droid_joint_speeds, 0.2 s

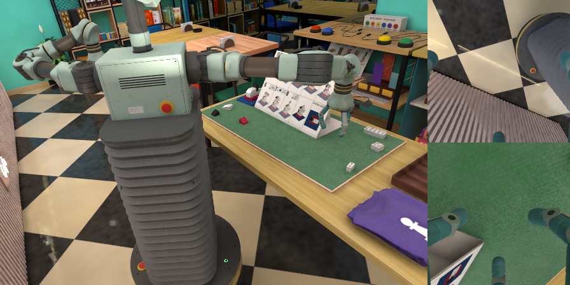R joints 80 132 -99 99 -110 87 1, 28 -677 98, 1 2 -100, -50 87 1, 77, tips 0 -47 147, 40 23 147, -40 23 147. L joints 91 64 -66 131 -125 138 -72, 343 294 253, 0 0 -100, 0 -100 0, 142, tips 0 82 147, 71 -41 147, -71 -41 147. Torso joints 317. Base. Camera -985 -262 702, 85 5 -52, 0 -100 -10

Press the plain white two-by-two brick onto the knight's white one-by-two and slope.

[0.15, -0.39, -0.25, -1.29, 0.27, -0.01, -0.88, 0.46, 0.000, 0.000, 0.000, 0.000, 0.000, 0.000, 0.000, 0.000, 0.000, -0.03, 0.01, 0.00, 0.01, -0.01, -0.02, 0.01, 0.00, 0.000, 0.000, 0.000, 0.000, 0.000, 0.000, 0.000, 0.000, 0.000, 0.009, 0.000, 0.000, 0.00]
